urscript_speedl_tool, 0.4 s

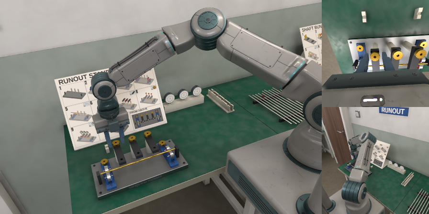R -192 550 632, 0 100 0, 91 0 41, 35. Base. Camera 668, -3 55 84, 100 6 0

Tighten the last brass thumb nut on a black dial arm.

speedl(in_tool([0.000, 0.000, 0.000, 0.00, 0.00, -1.43]), a=5)
rq_move(253)
set_base([0.000, 0.000, 0.000])
